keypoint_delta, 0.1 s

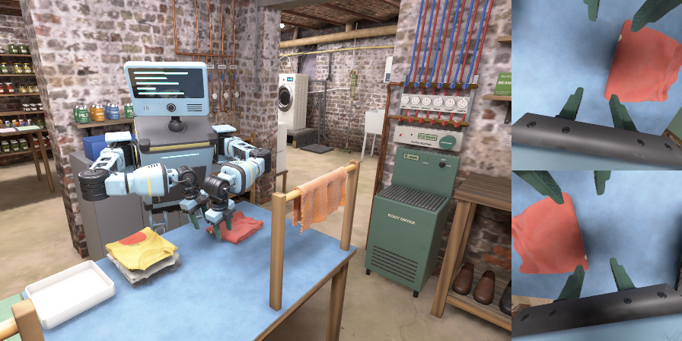R -214 581 1066, 22 97 7, -58 19 -80, 47. L -118 582 995, 7 97 21, 59 -21 78, 48. Base. Camera 1478, 0 32 95, 100 -1 0

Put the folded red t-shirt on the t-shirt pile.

R514504519500501499500501500 L514505519501499501501499501 B500500500
